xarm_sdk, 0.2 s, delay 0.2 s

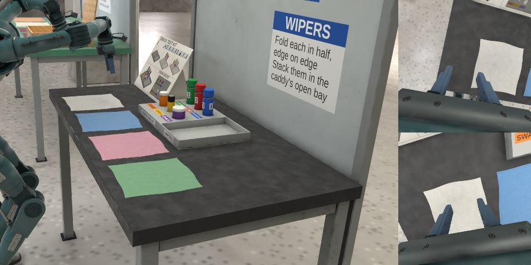R 533 -39 1024, 16 0 -99, 0 -100 0, 50. L 405 189 1083, 41 1 -91, 0 -100 -1, 50. Base. Camera 13 -2066 1500, 41 84 -35, 91 -42 5
right.set_servo_cartesian([533.4, -39.0, 1023.7, -179.8, -9.3, 0.1])
right.set_gripper_position(387)
left.set_servo_cartesian([405.1, 189.0, 1083.1, -179.5, -24.5, 0.0])
left.set_gripper_position(383)
base.move(0.0, 0.0, 0.0)

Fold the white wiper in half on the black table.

right.set_servo_cartesian([541.5, -19.1, 1001.7, -179.7, -7.2, 0.4])
left.set_servo_cartesian([387.9, 137.6, 1046.1, -179.6, -15.0, 0.1])
base.move(0.3, -0.2, 0.0)
